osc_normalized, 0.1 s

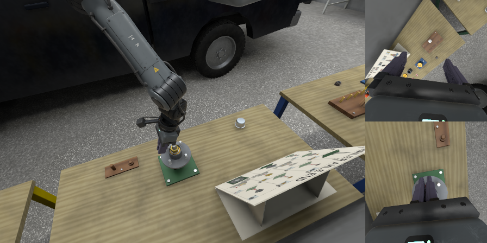R 194 -574 168, -9 -33 -94, -96 26 0, 7. L 518 386 634, 18 -10 -98, -94 -31 -14, 94. Base. Camera 545 -673 696, -58 34 -74, 58 81 -8

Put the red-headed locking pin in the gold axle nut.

[0.000, 0.013, 0.000, 0.000, 0.000, 0.000, 1.00, 0.000, 0.000, 0.000, 0.000, 0.000, 0.000, -1.00, 0.000, 0.000, 0.000]
